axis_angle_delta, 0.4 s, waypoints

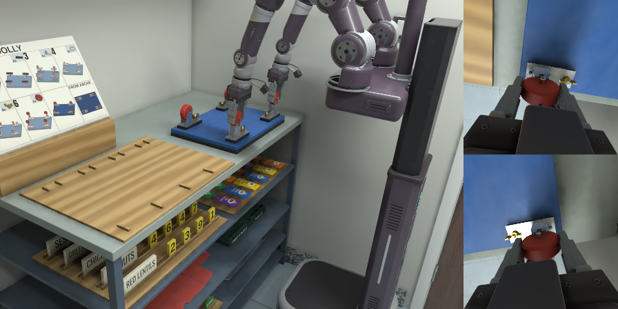R 450 -164 119, 11 0 -99, 0 -100 0, 58. L 450 166 120, 10 0 -99, 1 -100 0, 58. Base. Camera -254 1435 634, 45 -79 -42, -86 -51 5

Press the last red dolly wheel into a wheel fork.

right position: 0.1 0.0 -2.0; gripper: 4.9
left position: 0.0 0.0 -2.1; gripper: 4.9
base: 0.0 0.0 0.0
